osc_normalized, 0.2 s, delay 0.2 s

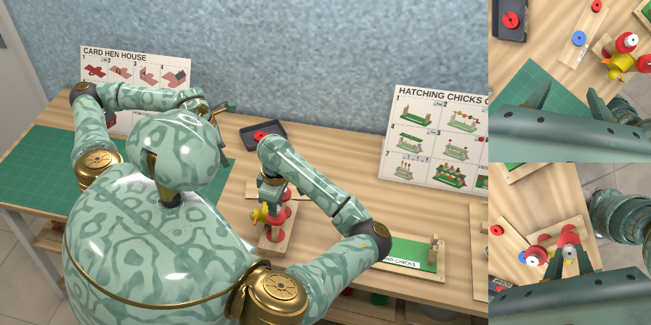R 392 6 938, 0 0 -100, -96 -29 0, 25. L 432 229 970, 25 -19 -95, -59 -81 0, 68. Base. Camera -206 -477 1913, 50 49 -72, 66 -75 -5

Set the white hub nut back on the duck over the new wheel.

[-0.001, 0.002, -0.035, 0.000, 0.000, 0.000, 1.00, 0.000, 0.000, 0.000, 0.000, 0.000, 0.000, -0.24, 0.000, 0.000, 0.000]
